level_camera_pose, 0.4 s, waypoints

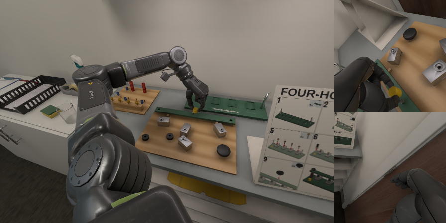R 449 180 -259, 0 100 0, 88 0 47, 96, tips 15 -12 123, 21 106 124, 4 106 125, -13 107 122, -28 104 102. L 93 417 487, 0 100 -1, -82 0 57, 7, tips 15 -31 124, 15 -61 125, 7 -45 62, -10 -42 56, -22 -42 51. Base. Head 62 39. Camera 492, -5 66 75, 100 7 0
R612545185500600500588500547096t500500500i500500500m500500500r500500500l500500500 L523604372500600499418500557007t500500500i500500500m500500500r500500500l500500500 B500500500 E500500

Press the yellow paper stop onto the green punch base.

L523605394500600500417500557000t501488497i502513496r499498500 E499500
